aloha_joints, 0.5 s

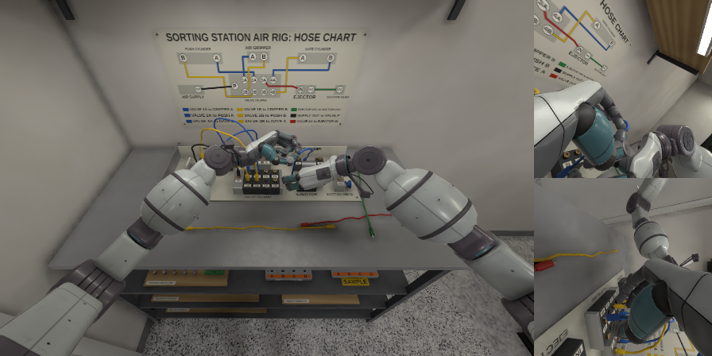R joints 39 46 -37 109 92 -52 -98, 640 -103 134, 64 37 -68, -42 90 10, 35, tips 21 30 153, 34 85 155, 9 86 154. L joints 41 27 -39 98 105 -38 14, 637 -102 247, -33 -92 -20, -90 37 -21, 0, tips 24 -48 134, 28 -66 136, 9 -56 79. Torso joints 563. Base. Head 0 45. Camera 116 0 666, 71 0 -71, 0 -100 0
[0.717, 0.471, -0.683, 1.715, 1.840, -0.661, 0.250, 0.00, 0.024, -0.048, 0.134, 0.028, -0.066, 0.136, 0.009, -0.056, 0.079, 0.674, 0.805, -0.647, 1.898, 1.609, -0.915, -1.716, 0.29, 0.021, 0.030, 0.153, 0.034, 0.085, 0.155, 0.009, 0.086, 0.154, 0.563, 0.000, 0.000, 0.000, -0.001, 0.785]

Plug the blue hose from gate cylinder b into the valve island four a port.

[0.715, 0.470, -0.681, 1.714, 1.843, -0.662, 0.247, 0.00, 0.028, -0.071, 0.120, 0.033, -0.044, 0.120, 0.009, -0.055, 0.079, 0.696, 0.750, -0.661, 1.816, 1.609, -0.920, -1.764, 0.29, 0.021, 0.030, 0.153, 0.034, 0.085, 0.155, 0.009, 0.086, 0.154, 0.564, 0.000, 0.000, 0.000, 0.000, 0.785]
